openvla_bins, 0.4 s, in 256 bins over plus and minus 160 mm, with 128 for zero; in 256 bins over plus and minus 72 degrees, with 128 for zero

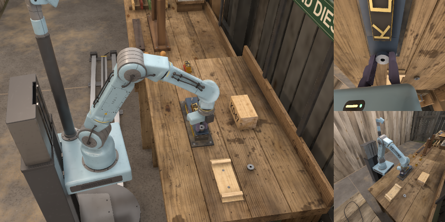R 160 65 1415, 0 73 68, 91 -28 29, 26. Base. Camera 1084, 0 -73 -68

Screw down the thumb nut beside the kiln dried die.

127 134 122 128 189 185 0 128 128 128
